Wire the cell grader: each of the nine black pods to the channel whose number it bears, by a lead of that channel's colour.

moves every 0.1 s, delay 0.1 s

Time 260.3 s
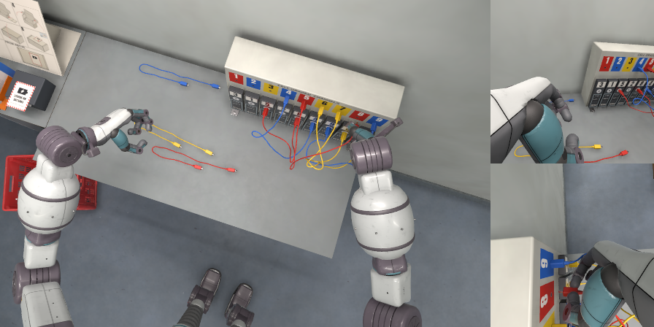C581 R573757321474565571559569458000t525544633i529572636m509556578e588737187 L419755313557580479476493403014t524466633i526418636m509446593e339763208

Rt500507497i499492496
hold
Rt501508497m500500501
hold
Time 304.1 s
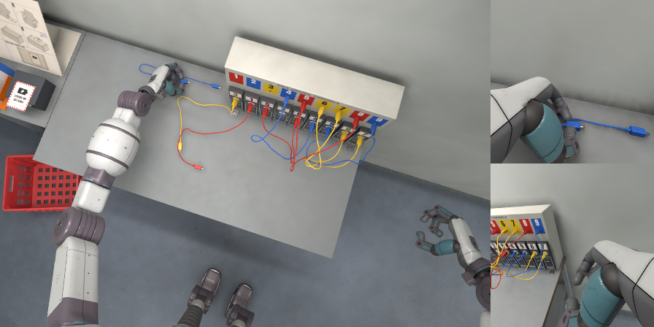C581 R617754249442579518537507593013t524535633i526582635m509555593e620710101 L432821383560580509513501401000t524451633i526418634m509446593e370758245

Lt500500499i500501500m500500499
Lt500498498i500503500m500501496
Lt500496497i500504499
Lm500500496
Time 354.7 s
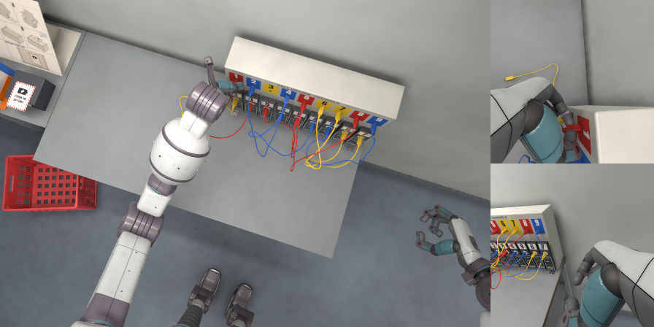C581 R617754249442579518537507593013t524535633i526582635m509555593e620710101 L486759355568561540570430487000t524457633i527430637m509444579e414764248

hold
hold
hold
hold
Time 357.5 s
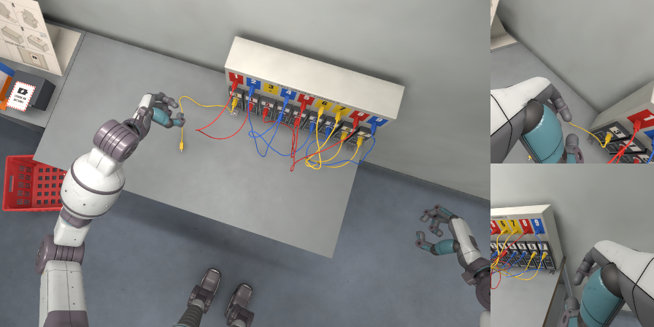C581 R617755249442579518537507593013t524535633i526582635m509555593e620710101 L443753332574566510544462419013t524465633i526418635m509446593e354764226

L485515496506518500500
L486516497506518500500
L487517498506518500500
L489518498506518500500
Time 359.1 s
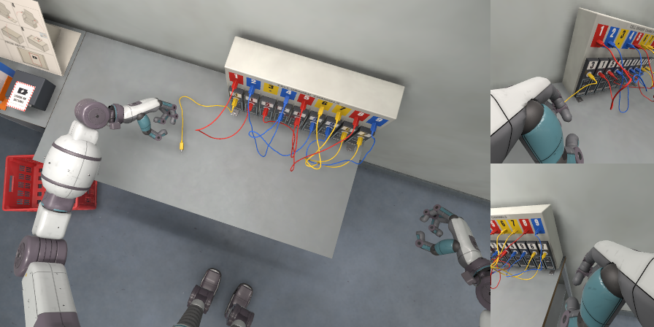C581 R617755249442579518537507593013t524535633i526582635m509555593e620710101 L429786328552573456443491418013t524465633i526418635m509446593e344757225

L500525501504518501500
L501526502505519501500
L502527502505519501500
L502529502505518501500
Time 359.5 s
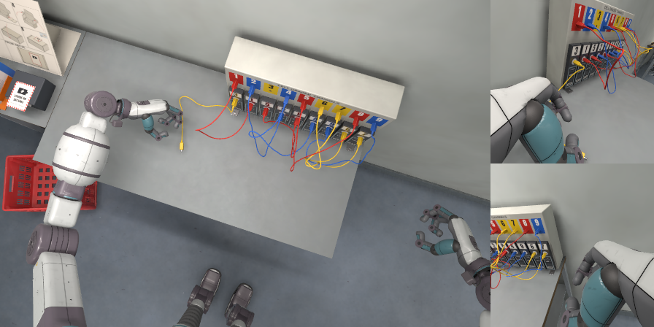C581 R617755249442579518537507593013t524535633i526582635m509555593e620710101 L428796328539576448423496436013t524465633i526418635m509446593e352757233

L502529502505517500500
L502528501504515500500
L503527500502510500500
L502523499501505501500
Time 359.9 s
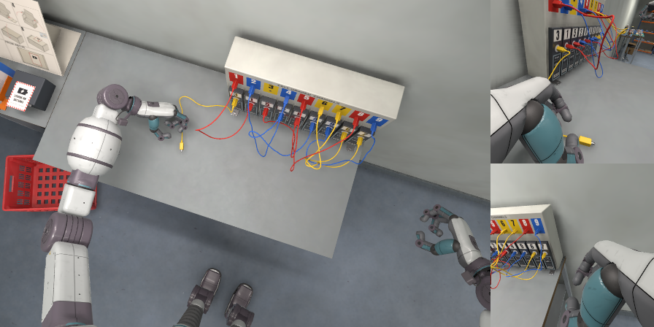C581 R617755249442579517537507593013t524535633i526582635m509555593e620710101 L429809328527579445410500456013t524465633i526418635m509446593e362756241

L501514499
hold
L500500501501500500500
L500500500
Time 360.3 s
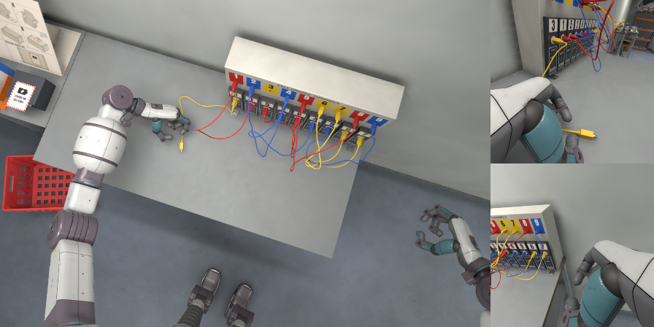C581 R617754249442579518537507593013t524535633i526582635m509555593e620710101 L429814328525580445409500458013t524465633i526418635m509446593e365757243

L500500500
L500500499
L503502494
L507506488
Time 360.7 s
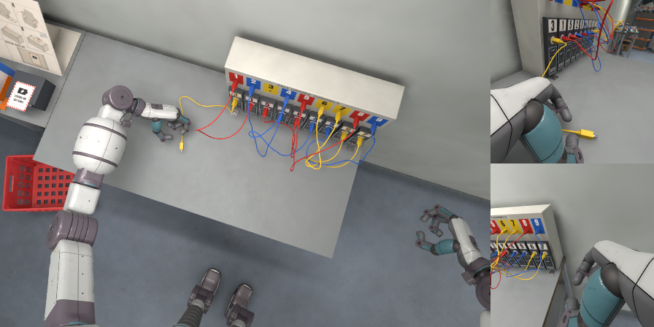C581 R617755249442579518537507593013t524535633i526582635m509555593e620710101 L429814328525580446409500458013t524465633i526418635m509446593e365757243

L509509485500499500500
L508510485
L506511488
L504512493
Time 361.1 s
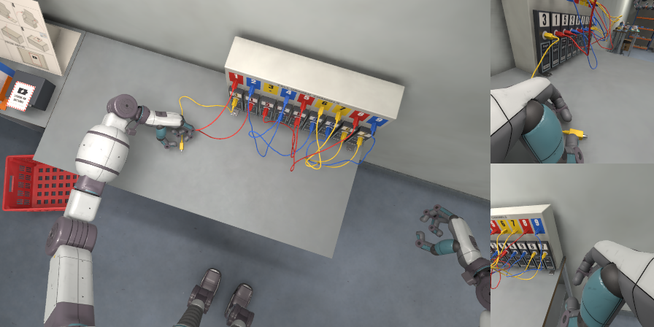C581 R617755249442579518537507593013t524535633i526582635m509555593e620710101 L433818322525580446410500457013t524465633i526418635m509446593e364760238

L502512496
L501509498
L500505500
hold
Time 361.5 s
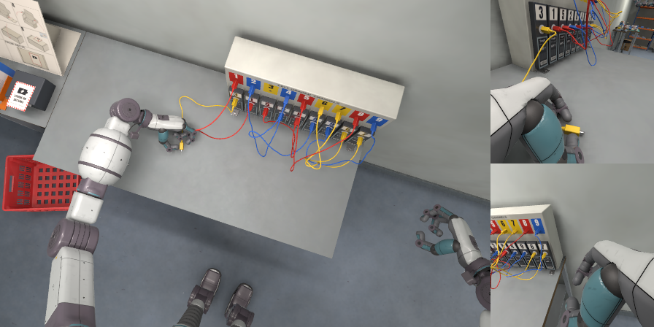C581 R617754249442579518537507593013t524535633i526582635m509555593e620710101 L434821321526580446410500457013t525465633i526418635m509446593e364762236

hold
hold
Li500502500
Lt499496500i501505500
hold
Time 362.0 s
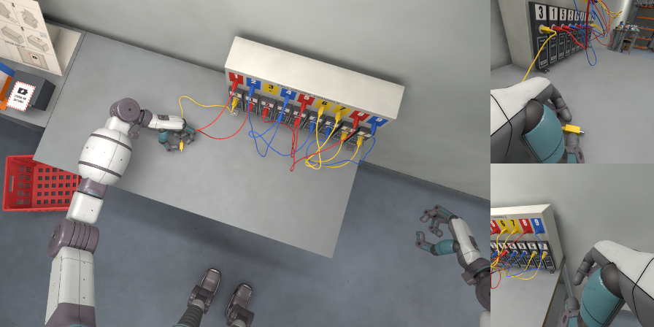C581 R617755249442579518537507593013t524535633i526582635m509555593e620710101 L433821321526580446410500457012t525465633i526419635m509446593e364762236

Li501505500
Li500505500
Lt498497500i500505500
Li500505500
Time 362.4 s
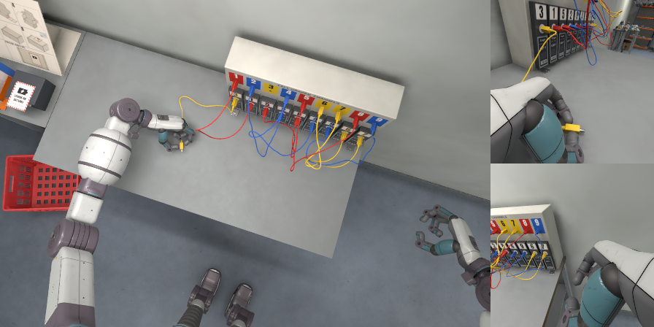C581 R617755249442579518537507593013t524535633i526582635m509555593e620710101 L433822321526580446410500457006t526462633i527425635m509446593e364762236

Lt499497500i501505500
Lt499501500i500500501
Lt499498499i500502499m500500499
Lt499495499i501504498m500500496
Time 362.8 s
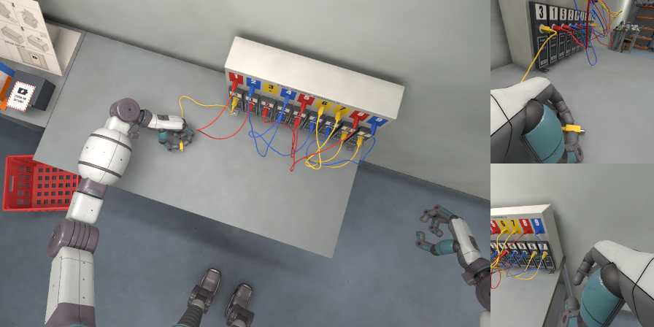C581 R617755249442579518537507593013t524535633i526582635m509555593e620710101 L433822321526580446410500457004t526462633i527429635m509446593e364762236

Lt499493498i501505497
Li501505498m500500496
Lm500500496
Lm500500496
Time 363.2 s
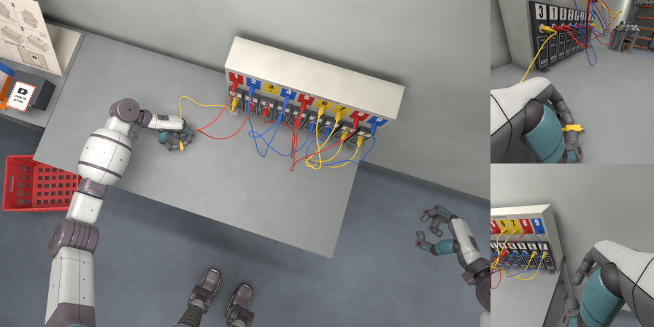C581 R617755249442579518537507593013t524535633i526582635m509555593e620710101 L433822321526580446410500457001t526460632i528430635m509446588e364762236

Lm500500496
Li501505498m500500496
hold
L501501499m500500496
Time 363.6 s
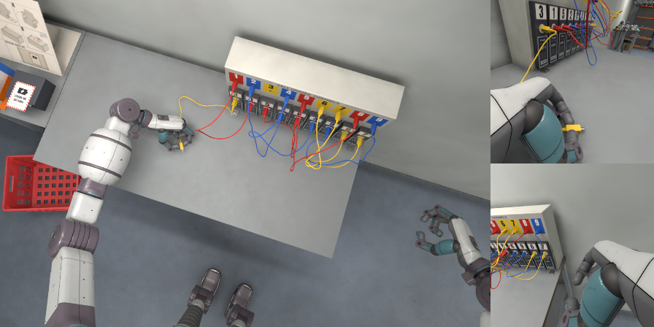C581 R617755249442579518537507593013t524535633i526582635m509555593e620710101 L433822321526580446410500457001t526460632i528430635m509446583e364762236

L501498499
L501494500
L501489500t500495499i500504498m500499498
L500486500t500497499i500503499m500499499
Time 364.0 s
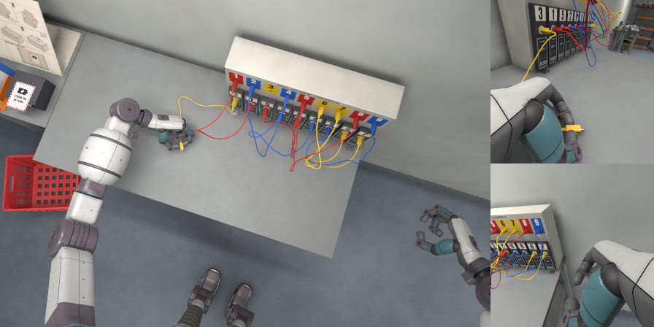C581 R617755249442579518537507593013t524535633i526582635m509555593e620710101 L434820321526580446410500457001t525459633i528430635m509446580e364762236

L499485500i500502499m500499501
L499485500m500500503
L500490500t501498499m500501504
hold
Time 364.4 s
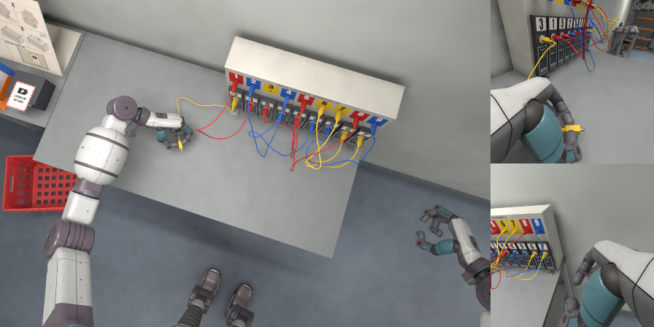C581 R617754249442579518537507593013t524535633i526582635m509555593e620710101 L433814320526580446410500457001t524459633i527430635m509445581e362761236

L500500500
hold
L500498500t500497499m500500501
L499491500t501494498i501505497
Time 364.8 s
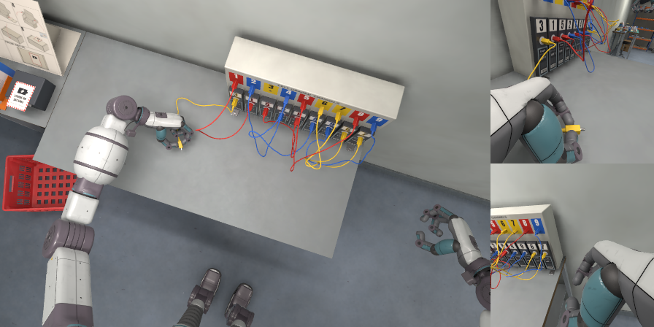C581 R617755249442579518537507593013t524535633i526582635m509555593e620710101 L434813320526580446410500457001t525460633i527430635m509446583e361761236

L498482500500499500500t501492497i501507496m500499498
L498477498498495502500i501507497m500499497
L498478494496490505500
L498481492494486506500t501492497i502508496m500500498
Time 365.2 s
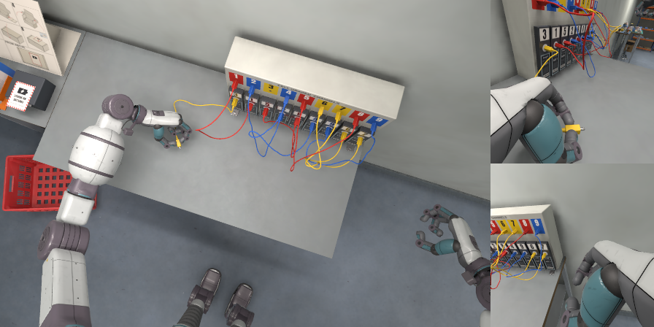C581 R617755249442579518537507593013t524535633i526582635m509555593e620710101 L433806320526580446412497453001t525459633i527430635m509445581e358760235

L500482492493484506500t501490496i502510495m500500498
L501484492493483506500t501488495i502511494
L503485492493483506500t502487494i502513493
L504487492492483505500t502485493i503514492
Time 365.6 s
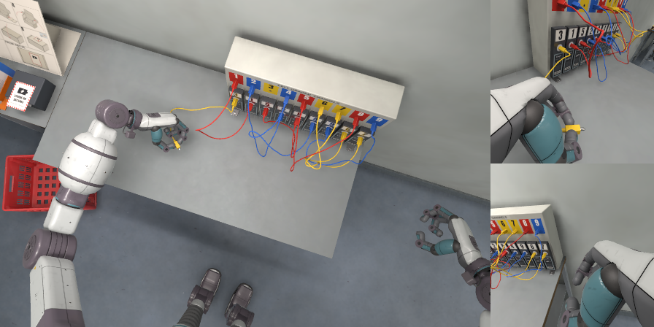C581 R617755249442579518537507593013t524535633i526582635m509555593e620710101 L433798316532577445426484435001t525459633i527430635m509445579e350758229

L504488493492482504500t502484492i503515491
L505489492492482504500
L506489492492483504500t502483492i499516490
L506490493492483504500
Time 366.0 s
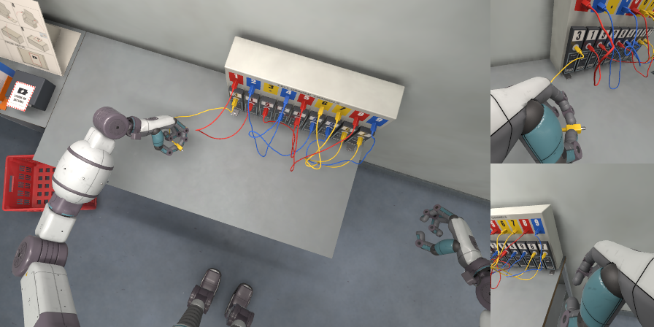C581 R617755249442579518537507593013t524535633i526582635m509555593e620710101 L436793313541573445447470421000t525458633i531431635m509445579e344757224

L506491494492483503500
L507492494492482503500
L507492494491482503500
L508492493491482502500
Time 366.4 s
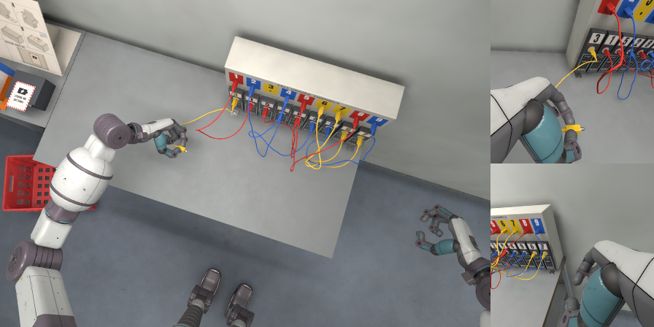C581 R617755249442579518537507593013t524535633i526582635m509555593e620710101 L439789311551569449470458414000t524458633i529431636m509445579e340756221

L508492494492483502500
L509492494492483502500
L509493494492482502500
L509494494492482501500
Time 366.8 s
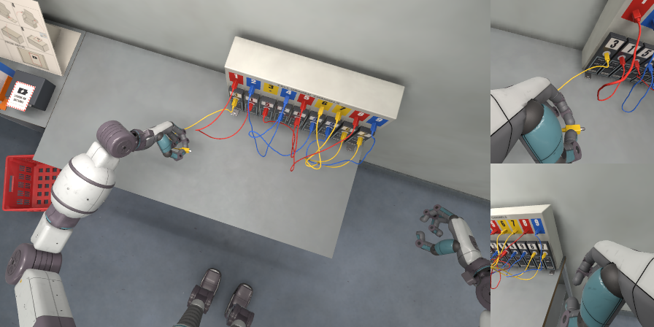C581 R617755249442579518537507593013t524535633i526582635m509555593e620710101 L443785308562564455494447415000t524458633i529431636m509445579e339757219

L509493495493482501500
L510493496493482501500
L510493495492482500500t504483492i502516490
L511494495492482500500
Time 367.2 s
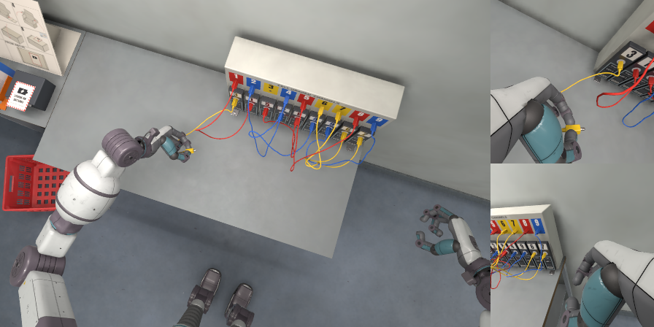C581 R617755249442579518537507593013t524535633i526582635m509555593e620710101 L447782307572561466517438423000t524458633i529431636m509445579e341760217

L510494496493484500500
L507496498496490500500
Lt504487494i502513493m500499499
Lt503491496i501509495
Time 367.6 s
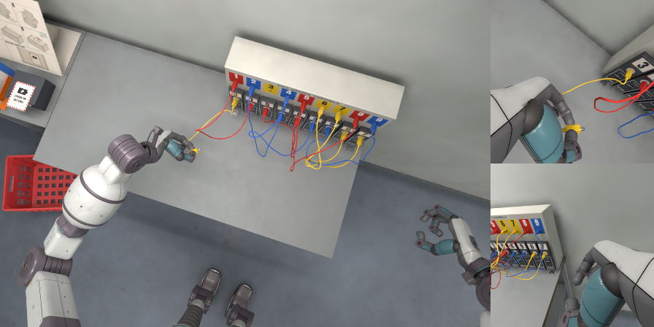C581 R617755249442579518537507593013t524535633i526582635m509555593e620710101 L451780306577558476530432433000t525458633i528431636m509445579e345763216

L500500500500500500500t503492497i500508496
hold
hold
hold
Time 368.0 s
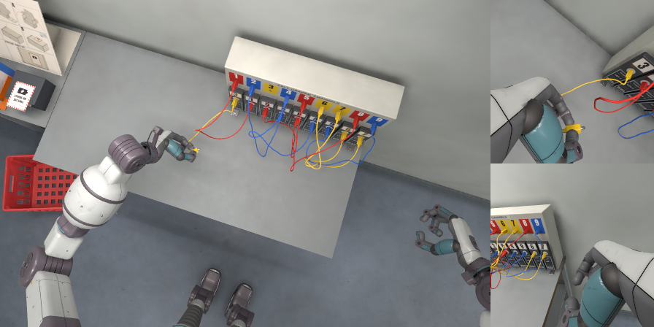C581 R617755249442579518537507593013t524535633i526582635m509555593e620710101 L451780306578558476530432433001t526459633i527431636m509444578e345763216

L505497498497493500500
L510495496494485500500e509506501
L513494496493482499500t502491496
L513494496493482498500
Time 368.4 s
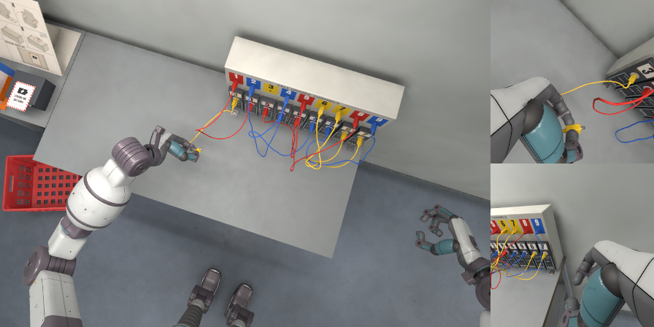C581 R617754249442579518537507593013t524535633i526582635m509555593e620710101 L454779305580557484539428442001t526459633i527431636m509444578e347765216

L514494497492482498500t502492497
L514493498493482498500
L515493498493482498500t502491496
L516494497493482497500
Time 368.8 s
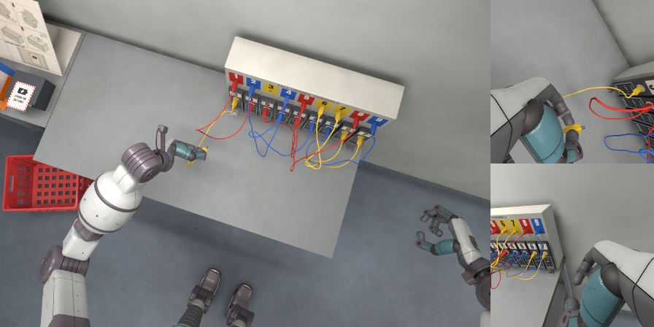C581 R617755249442579518537507593013t524535633i526582635m509555593e620710101 L460775305585553500549422462001t526459633i527431636m509444578e355770216

L517493498494482497500
L518493499494482497500
L520493500495482496500
L523493500495482495500
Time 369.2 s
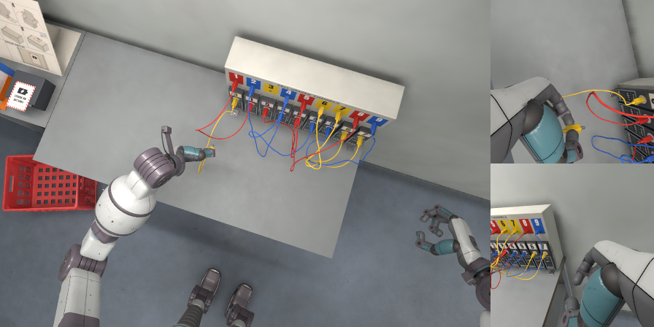C581 R617755249442579518537507593013t524535633i526582635m509555593e620710101 L467772305585550518553417483001t526459633i527431636m509444578e366776216

L528490502496483495500t501492497
L534488506497486496500
L542487512498492498500e542500523
L547485518
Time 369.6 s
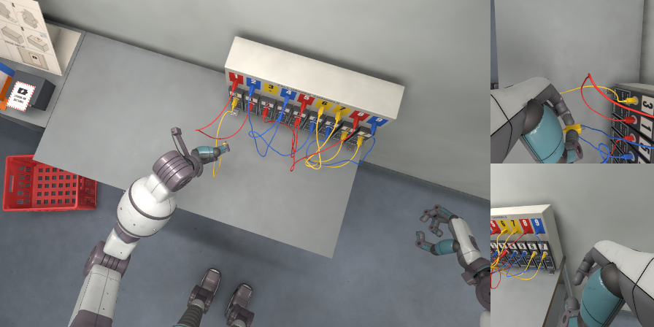C581 R617754249442579518537507593013t524535633i526582635m509555593e620710101 L479768307582546534549413500001t526459633i527431636m509444578e383781218

L547485525
L544486531t502491496
L539489537t502489495i502510494e537482532
L533491541t502487495i502511494e532479531
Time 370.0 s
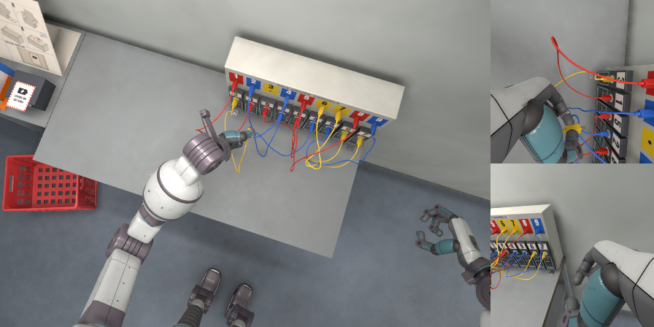C581 R617755249442579517537507593013t524535633i526582635m509555593e620710101 L499762319582546534549413501001t526459633i527431636m509444578e402777232

L525493542t502486494i503513493e526480527
L518496539t502484493i503514492e521482522
L512498532t502483491i503516490e515486517
L507498524t501483491i501517490e510489512
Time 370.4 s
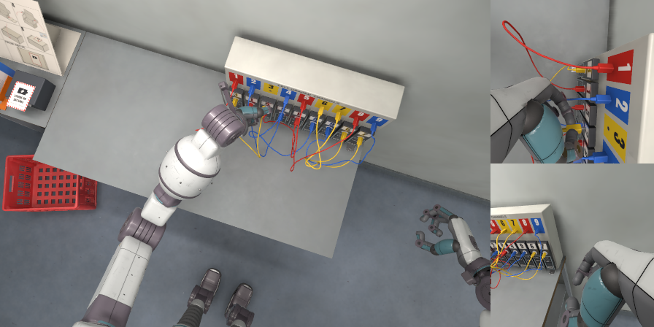C581 R617755249442579517537507593013t524535633i526582635m509555593e620710101 L510759335582546534549413501000t526458633i530431636m509444578e413768244

L502500513e504495506
Lt501484493i502516491
Lt502486494i503514492
Lt501490495i501511494
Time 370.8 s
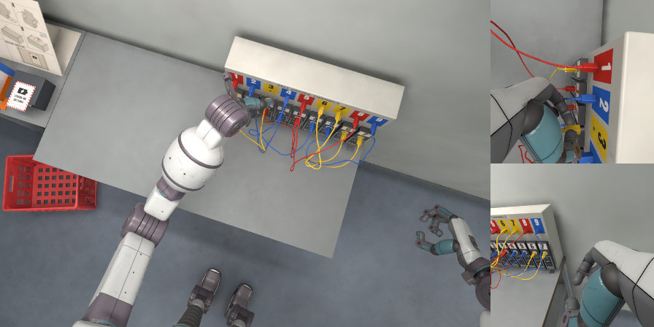C581 R617755249442579517537507593013t524535633i526582635m509555593e620710101 L511759340582546534549413500000t524458633i529431636m509444578e416765247

Lt501492496i499509495
hold
hold
hold
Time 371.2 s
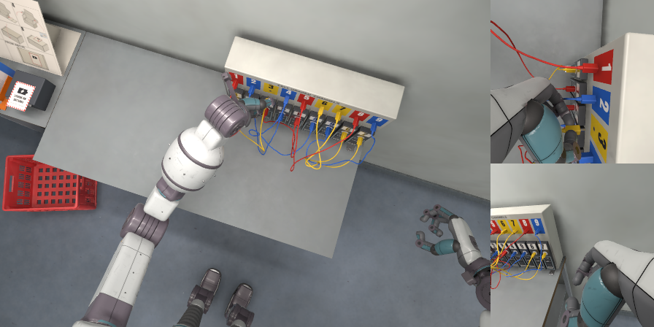C581 R617755249442579518537507593013t524535633i526582635m509555593e620710101 L511759340582546535549413500001t523458633i527431636m509444578e416766247

hold
hold
hold
hold
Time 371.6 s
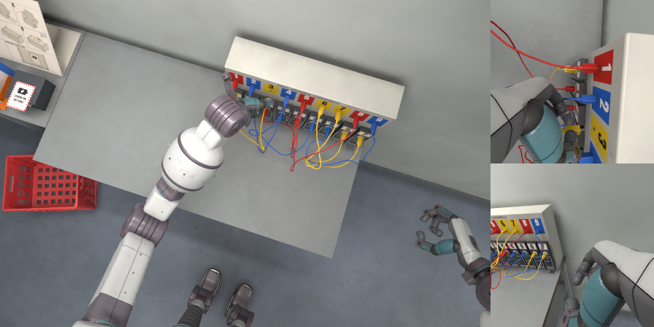C581 R617755249442579518537507593013t524535633i526582635m509555593e620710101 L511759340582546535549413500001t523458633i527431636m509444578e416766247

hold
hold
hold
hold
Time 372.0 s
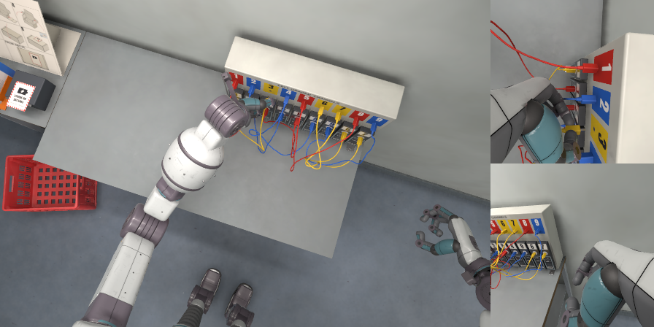C581 R617755249442579518537507593013t524535633i526582635m509555593e620710101 L511759340582546535549413500001t523458633i527431636m509444578e416766247

L502499505499500500500
L503499509498500500500
L503499510
L502500507t502489495i502511494
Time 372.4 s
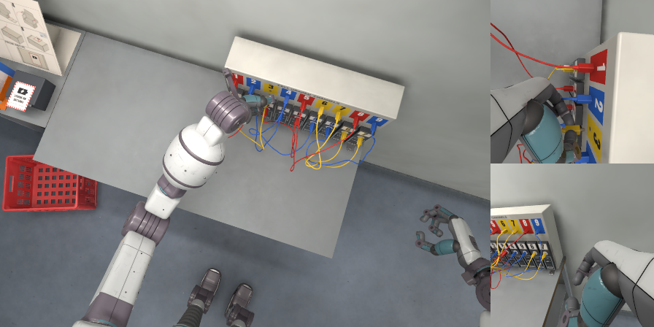C581 R617754249442579518537507593013t524535633i526582635m509555593e620710101 L512759343582547534549413502001t523458633i527431636m509444578e417764248

L501499506t502487495i503512493
L501499505t502486494i503514492
L502500505t502484493i503515491
L502500506t503483492i502517490
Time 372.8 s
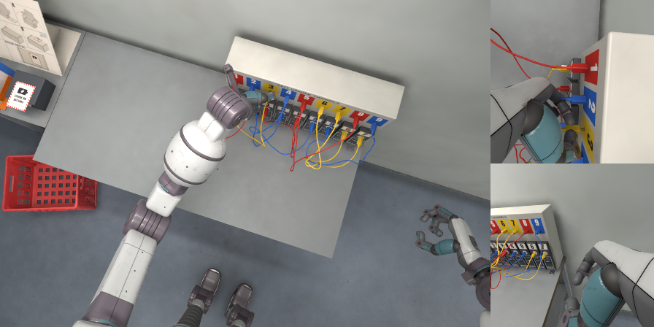C581 R617755249442579518537507593013t524535633i526582635m509555593e620710101 L512759345582547534549413502000t524458633i529430636m509444578e419763249

L501500505500501501500i502518489
hold
hold
hold
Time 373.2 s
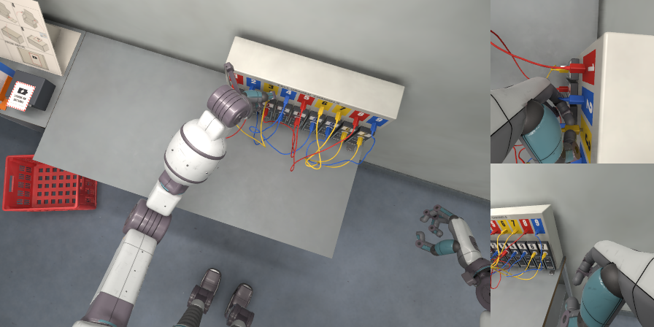C581 R617754248442579518537507593013t524535633i526582635m509555593e620710101 L512759345582547533549413502000t523457633i529430636m509444578e419762250

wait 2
L501501503500500500500
L501501502500499500500t504476486i503524483m500501501
L501500501500498501500t505472483i504527480
L501501501500498501500t506471483i505528480
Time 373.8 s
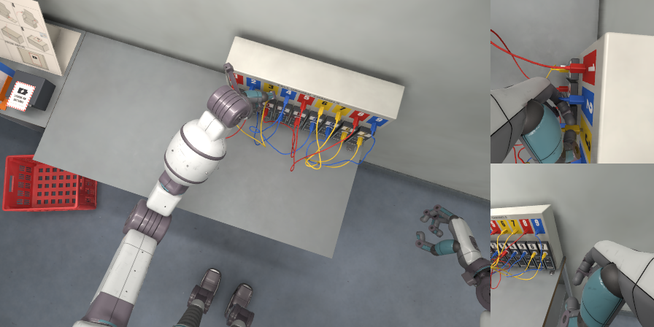C581 R617754249442579518537507593013t524535633i526582635m509555593e620710101 L512759346582547534549413502000t523457633i529431636m509444578e419763250

L502501501
Li506528479
L502501503
L503501505
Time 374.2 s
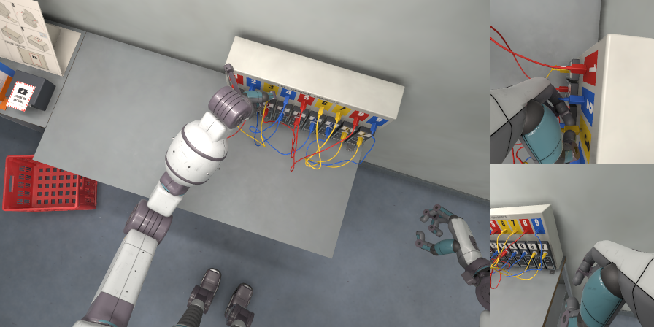C581 R617755249442579518537507593013t524535633i526582635m509555593e620710101 L512758346581547536549413503000t522457633i527430637m509445579e420763250

L503501506
L504501508
L504501509500500500500
L504501510
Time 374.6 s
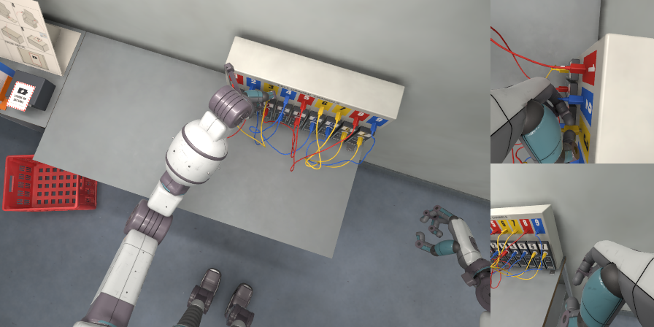C581 R617754248442579518537507593013t524535633i526582635m509555593e620710101 L512758346580547536549413503000t521457633i527430637m509445579e420762250

L504501508
hold
hold
hold
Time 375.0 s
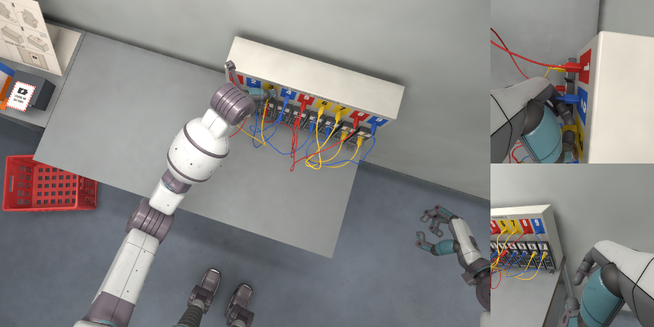C581 R617754248442579518537507593013t524535633i526582635m509555593e620710101 L513759348580547537549413503000t520457633i527430637m509445579e421762251

hold
hold
hold
hold
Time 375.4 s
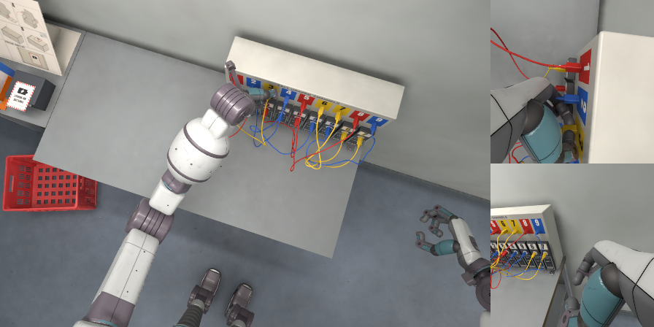C581 R617754248442579518537507593013t524535633i526582635m509555593e620710101 L513759348580547537549413503000t520457633i527430637m509445579e421762251

L501501503t508473484i506527480
L500501501500500500500t506484491i503515488m500501504
Lt504500499i500498496m500499509
L500500501t503508502i498488499m500501512
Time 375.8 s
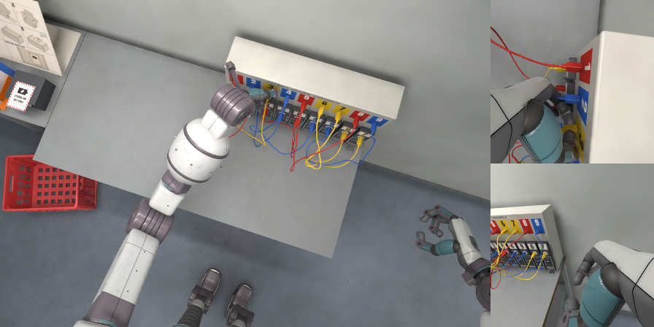C581 R617755249442579518537507593013t524535633i526582635m509555593e620710101 L514759348580546537549413503000t522457633i529430636m509445581e421762250

Lt503510502i496487500m500501509
L498500500t502510502i497488501m500501506
L494498496t501504499i498493500
L488493491i499499500e488502499
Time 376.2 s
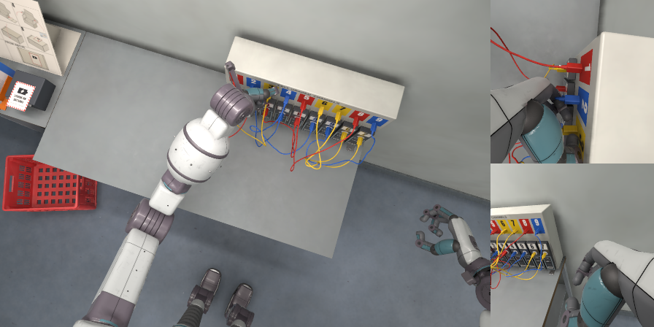C581 R617755249442579518537507593013t524535633i526582635m509555593e620710101 L513759348580547537549413503015t524466634i525416635m509446592e421762250

L481487486t499499499i500502500e483503499
L475481483500502501500i500503500
L469476482502507503500t499499500i500502500
L467471482504512506500t500499500
